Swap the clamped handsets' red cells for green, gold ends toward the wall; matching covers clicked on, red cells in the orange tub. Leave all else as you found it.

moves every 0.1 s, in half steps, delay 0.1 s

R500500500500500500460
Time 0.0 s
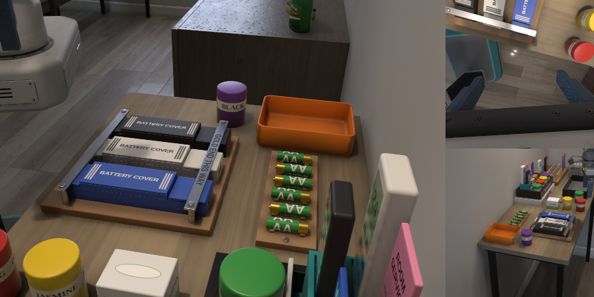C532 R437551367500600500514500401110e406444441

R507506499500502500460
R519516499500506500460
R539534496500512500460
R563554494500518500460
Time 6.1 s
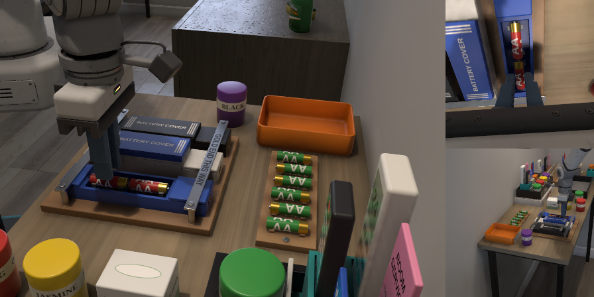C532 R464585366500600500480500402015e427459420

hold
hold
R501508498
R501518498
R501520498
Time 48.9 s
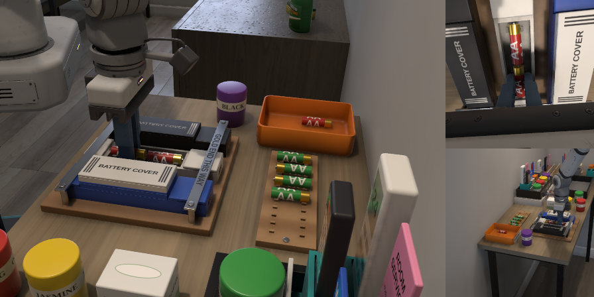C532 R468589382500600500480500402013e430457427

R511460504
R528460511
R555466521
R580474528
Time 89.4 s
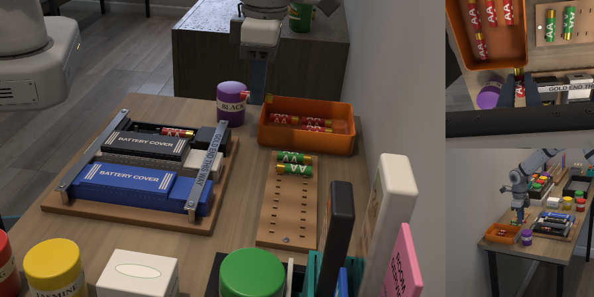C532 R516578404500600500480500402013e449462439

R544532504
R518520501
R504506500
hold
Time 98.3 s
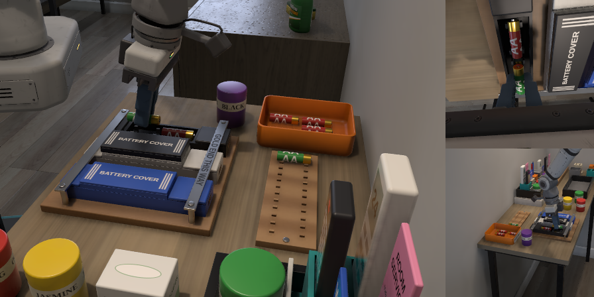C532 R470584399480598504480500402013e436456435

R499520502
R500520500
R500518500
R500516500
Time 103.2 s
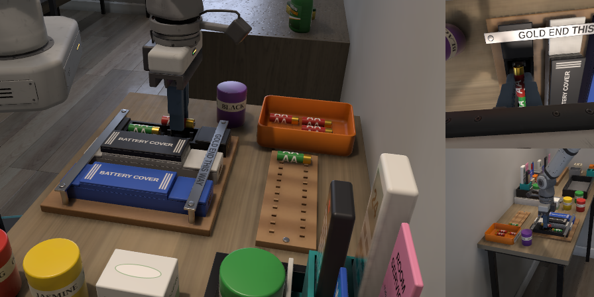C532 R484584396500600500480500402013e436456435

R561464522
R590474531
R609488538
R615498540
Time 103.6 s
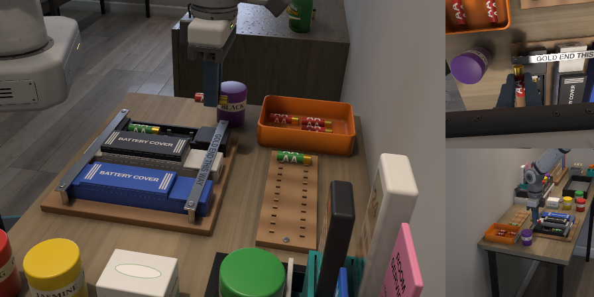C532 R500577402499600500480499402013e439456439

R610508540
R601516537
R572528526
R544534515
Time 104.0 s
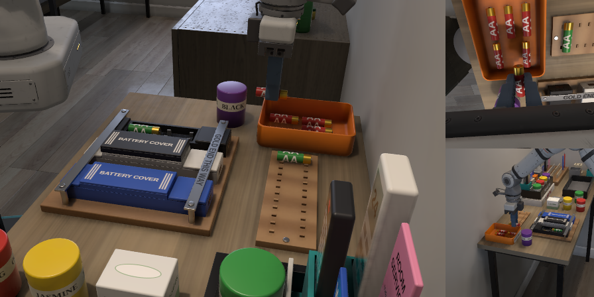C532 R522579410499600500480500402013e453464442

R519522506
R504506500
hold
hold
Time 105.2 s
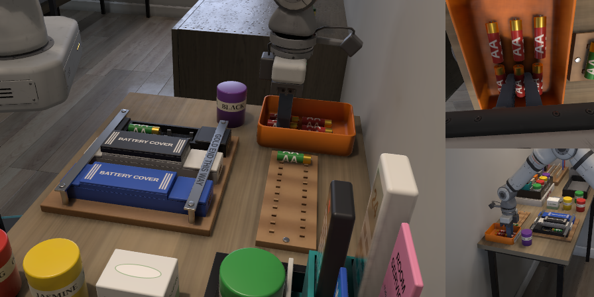C532 R526594411500600500481500402014e462473439

hold
hold
hold
R500484500
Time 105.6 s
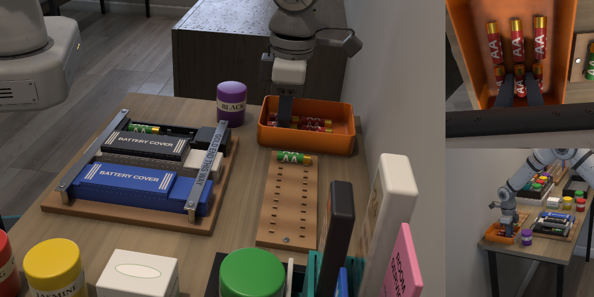C532 R526594411500600500481500402017e462473439

R500468500
R500448500
R498438499500500500504
R500446488
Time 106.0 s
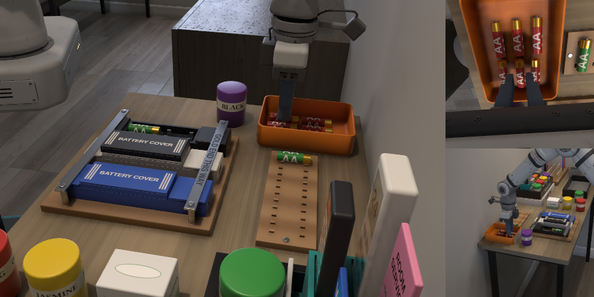C532 R526586411500600500481500402017e460470440

R499462472
R501476444
R501486423500502500500
R503500412
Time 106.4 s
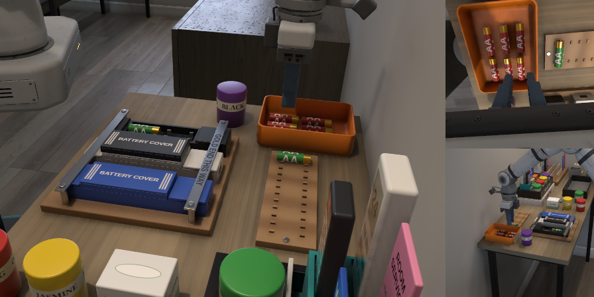C532 R526578403500600500481500402021e457468439

R503516417
R501532436
R501540462
R501526482
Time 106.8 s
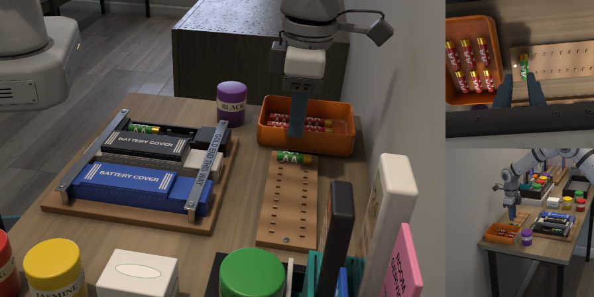C532 R527583387500600500480500402021e459475430

R500508496
hold
hold
R502512501
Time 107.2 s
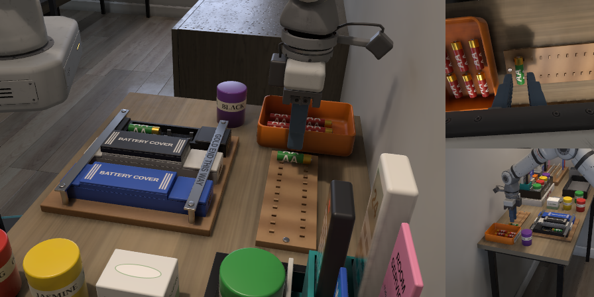C532 R527585386500600500480500402021e460477428

R502524501
R502532501
R500528500
R500520500
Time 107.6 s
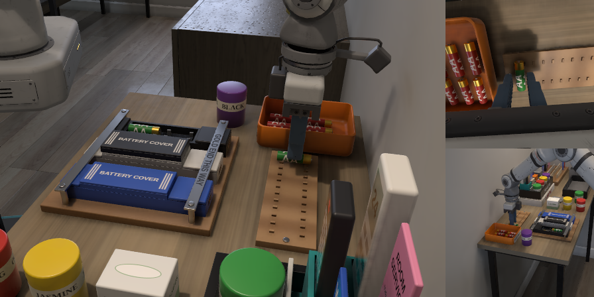C532 R527590386500600500480500402021e461479427

R500512500
hold
R500500500
R500500500500500500479
hold
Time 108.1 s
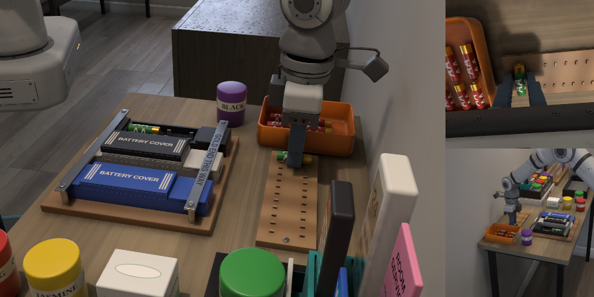C532 R527593386500600500480500402021e462481427

hold
R500498500
hold
hold
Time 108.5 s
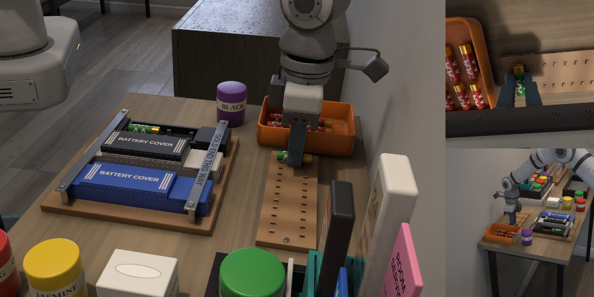C532 R527593386500600500480500402013e462481426

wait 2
R500492500
R500482500
R500470500
R497462501
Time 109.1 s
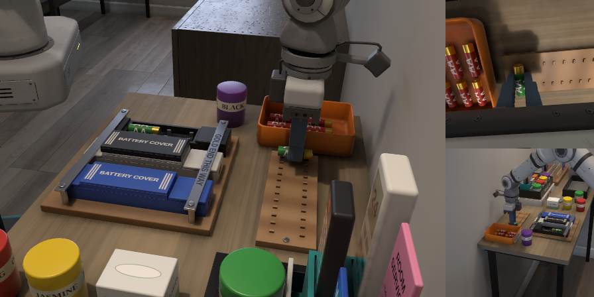C532 R527590386500600500480500402013e462480427

R485456503
R466458508
R437466515
R410476523
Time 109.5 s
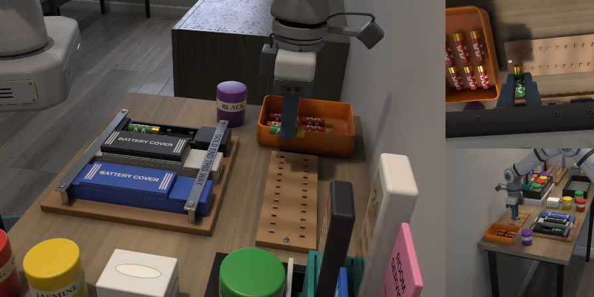C532 R522581387500600500480500402013e457474429

R389486528
R382496528
R387506527
R397514525
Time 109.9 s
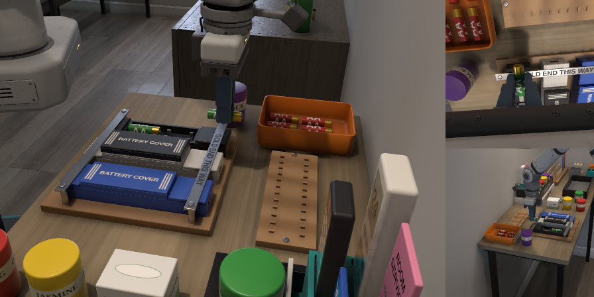C532 R498579393500600500480500402013e443460434

R426522518
R455526512
R482520504
R495506502
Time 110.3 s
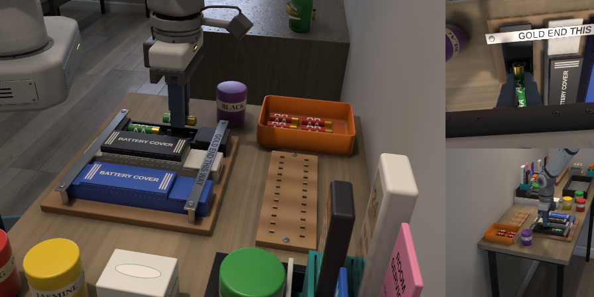C532 R484584396500600500480500402013e436455436

hold
hold
R500508500
R500516500
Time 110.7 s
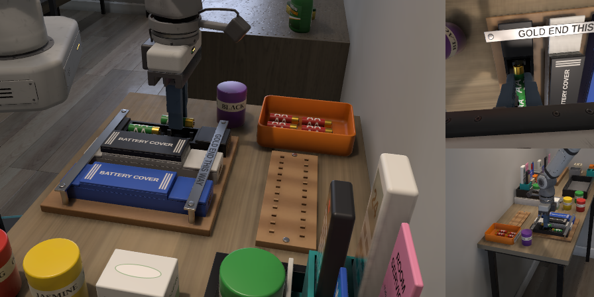C532 R484584396500600500480500402013e436456435

R500520500
R500520500
R500518500
R500516500
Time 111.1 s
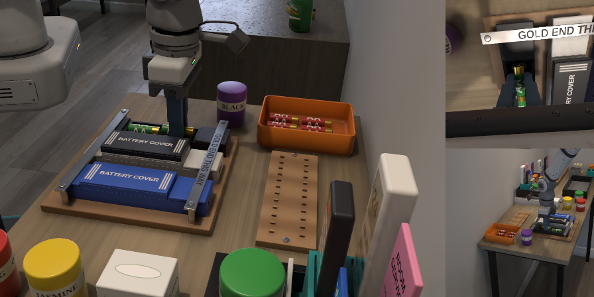C532 R484589396500600500480500402013e438457434

R498514499
R500514500
hold
hold
R500508500
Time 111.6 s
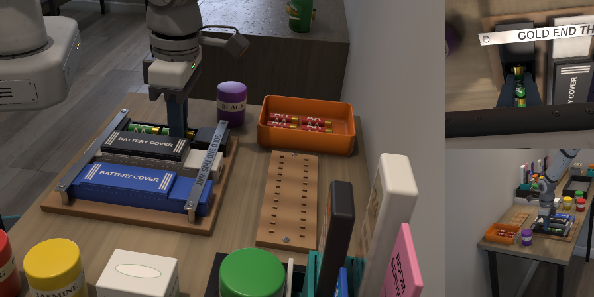C532 R484590396500600500480500402013e439458433

R500502500500500500510
R500500500500500500505
hold
hold
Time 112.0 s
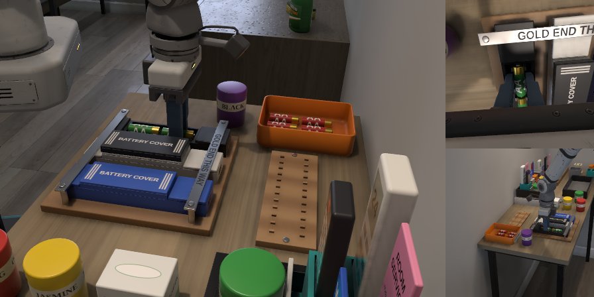C532 R484590396500600500480500402017e439458433

R500498500
R500492500
R500484500
R500474500
R498468499500500500539
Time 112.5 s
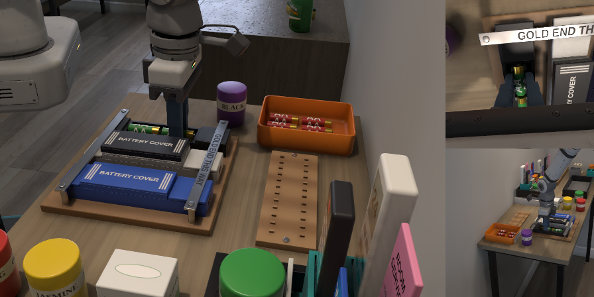C532 R484589396500600500480500402017e438458433

R492460489
R482460474
R465470447
R454486431
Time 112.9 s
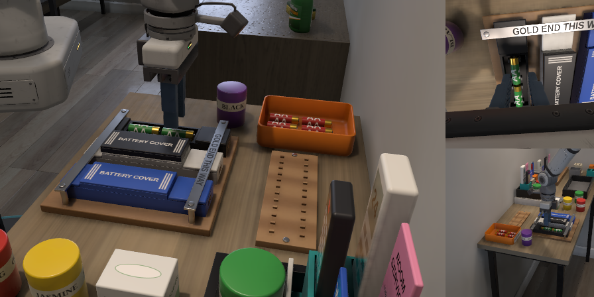C532 R482581394500600500480500402030e433454435

R459498441
R475502463500500500500
R489502483
hold
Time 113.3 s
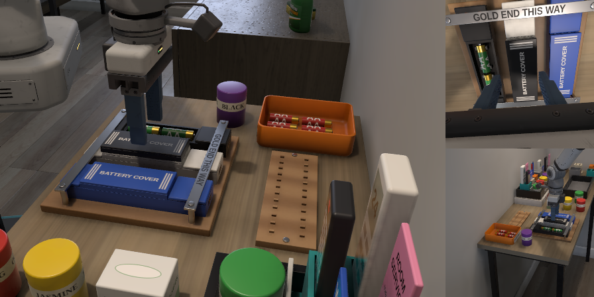C532 R474579382500600500480500402056e429455430

hold
hold
R502510501
R502518501
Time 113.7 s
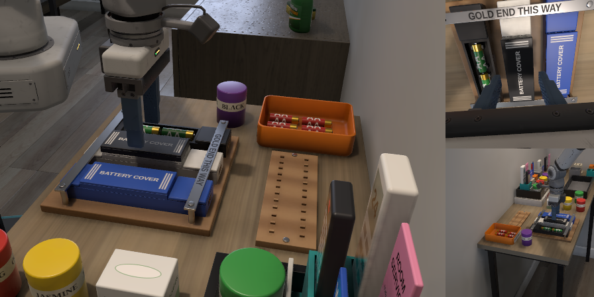C532 R474579381500600500480500402056e429455430

R500522500
R500520500
R500516500
R500508500
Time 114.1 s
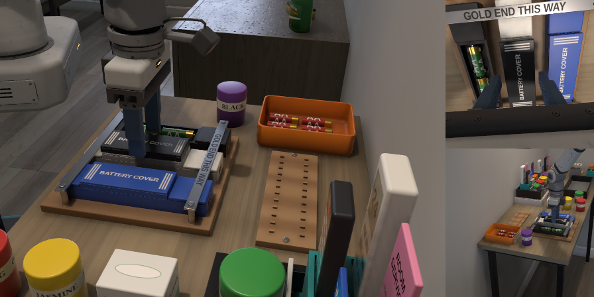C532 R474584381500600500480500402056e431457428

R500502500
R500500500500500500478
hold
hold
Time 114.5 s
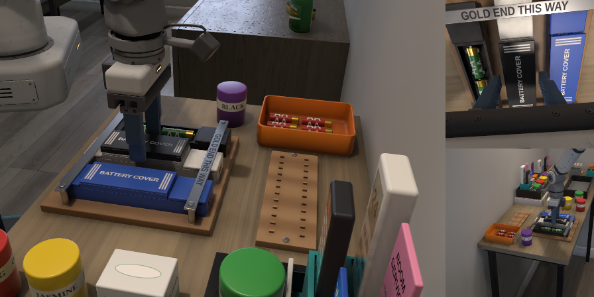C532 R474585381500600500480500402056e432457428

hold
hold
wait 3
R500492500
R500486500
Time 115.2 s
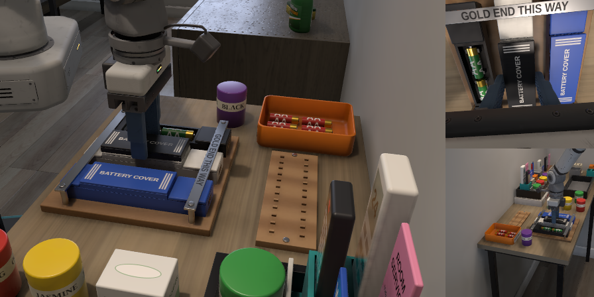C532 R474585381500600500480500402045e432457428

R502486513
R507490529
R512496557
R516500575
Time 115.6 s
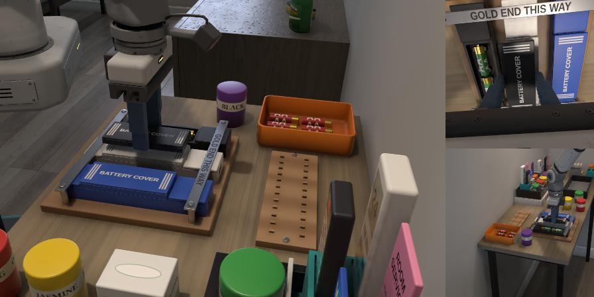C532 R475582384500600500480500402045e431455430

R514506565
R509512542
R504510518
hold
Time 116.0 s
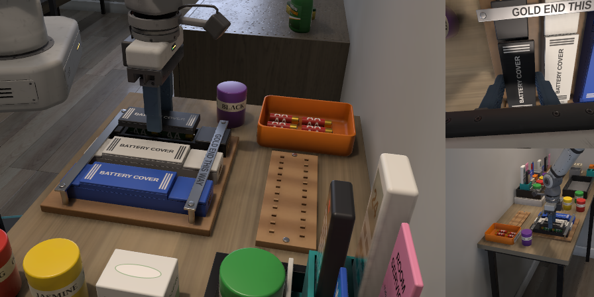C532 R477584397500600500480500402045e432453436

hold
hold
R500504500
R500510500
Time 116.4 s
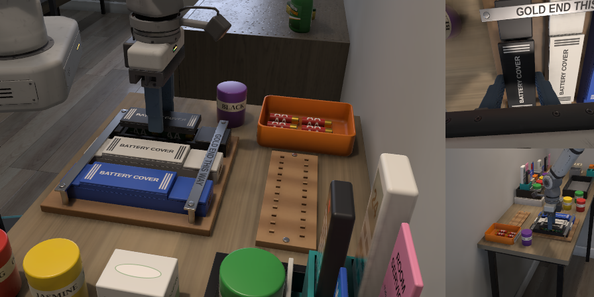C532 R477584398500600500480500402045e432453436

R500514500
R500514500
R500516500
R500516500
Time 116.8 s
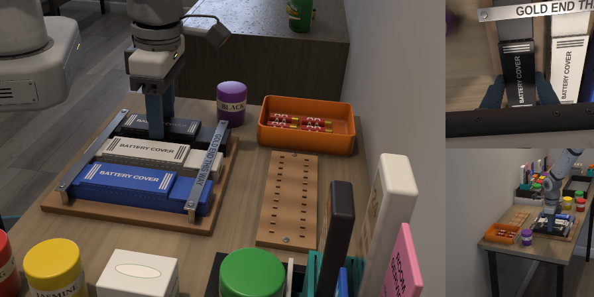C532 R477587398500600500480500402045e434455435

R500516500
R500520500
R500522500
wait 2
R500510500
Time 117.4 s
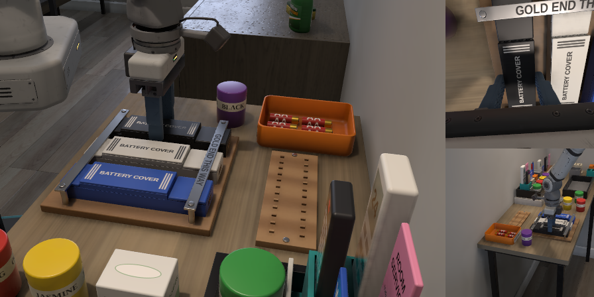C532 R477587398500600500480500402045e434455434

R500498500
R500496500
hold
hold
R500500500
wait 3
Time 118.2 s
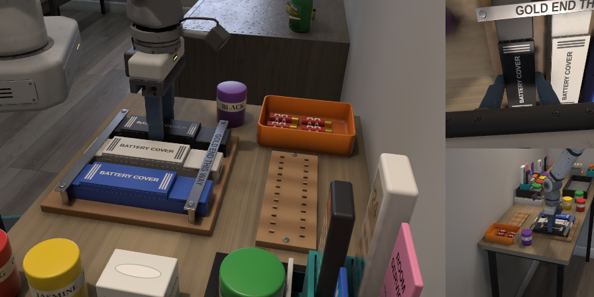C532 R477587398500600500480500402045e434455435

R500500500500500500511
hold
hold
hold
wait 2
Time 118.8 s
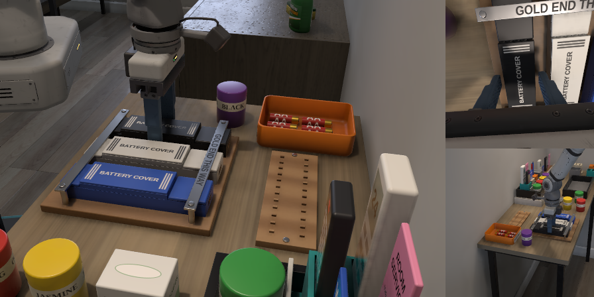C532 R477587398500600500480500402056e434455435

R500496500
R500486500
R497476501
R492472502
R485464503500500500524
